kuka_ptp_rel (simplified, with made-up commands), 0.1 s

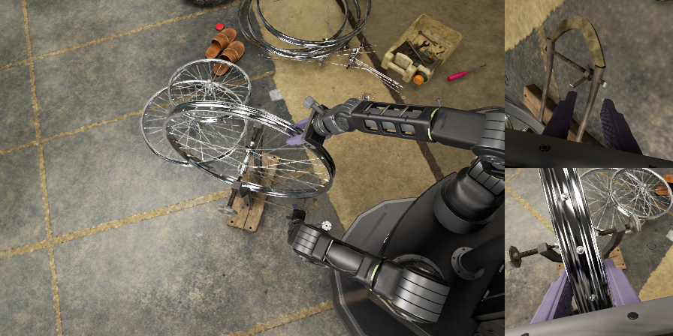R joints -79 42 -65 113 35 22 156, 570 -8 646, 55 12 -83, 30 -95 6, 40. L joints 13 107 -7 65 -51 -28 65, 519 33 83, 44 -47 -76, -30 72 -62, 34. Torso joints 203. Camera 240 501 1783, 29 -28 -92, -78 -63 -6

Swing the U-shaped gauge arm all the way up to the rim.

R: GRIP(0.1)
L: PTP_REL {A1 0.06, A2 1.27, A3 0.34, A4 -2.31, A5 -1.31, A6 1.07, A7 1.25}
